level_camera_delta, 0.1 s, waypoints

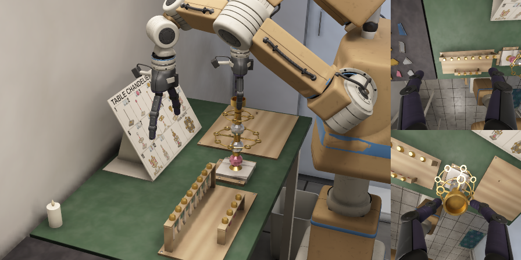R 135 676 1533, 0 100 0, 1 0 100, 56, tips 0 -37 146, 0 36 146. L -77 600 1224, 0 100 0, 38 0 93, 126, tips 0 75 146, 0 -74 147. Base. Camera 934, 0 45 89, 100 0 0

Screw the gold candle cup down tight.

R500500500500467500501t500500500i500500500 L500500501500500500500 B500501500
